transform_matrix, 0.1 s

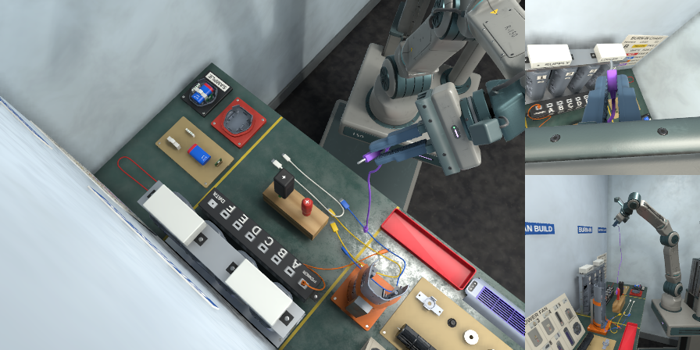R 509 -20 721, 41 -74 -53, -53 -67 52, 10. Camera 804 -52 1351, -30 -17 -94, -37 93 -5
matrix: 0.738 -0.533 0.414 0.509 -0.065 -0.667 -0.742 -0.020 0.672 0.520 -0.527 0.721; gripper: 0.010

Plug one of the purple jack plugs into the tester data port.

matrix: 0.738 -0.533 0.414 0.509 -0.065 -0.667 -0.742 -0.020 0.672 0.521 -0.527 0.721; gripper: 0.000
